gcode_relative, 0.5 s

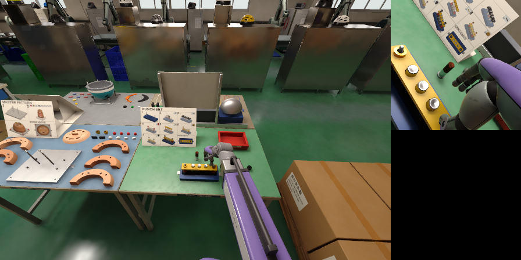R 637 212 134, -2 2 -100, 85 53 -1, 53, tips 15 14 122, 21 82 123, 4 82 123, -12 83 120, -28 84 106. Base. Camera 39 187 894, 74 13 -66, 17 -98 0

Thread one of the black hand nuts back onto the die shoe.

G91 G1 X34.7 Y-96.4 Z-42.2 A-0.3 B-0.5 C38.0 S42.5
M100 (thumb) -0.8 2.0 0.1
M100 (index) 0.0 -2.3 0.0
M100 (middle) 0.0 -4.4 0.1
M100 (ring) 0.0 -4.0 0.1
M100 (little) -0.1 -5.1 1.3
